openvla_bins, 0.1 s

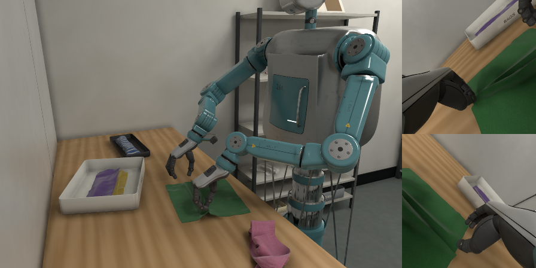R -73 153 1184, 2 96 29, -95 11 -30, 40, tips 15 19 124, 21 75 125, 4 75 126. L 15 225 977, 2 96 28, 95 -11 30, 0, tips 17 -44 122, 18 -56 125, 5 -50 122. Base. Camera 532, -2 -96 -29

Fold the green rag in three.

132 128 129 128 128 128 93 128 132 128 128 125 128 128 126 128 128 129 128 128 128 128 0 128 128 128 128 128 128 128 128 128 128 128 128
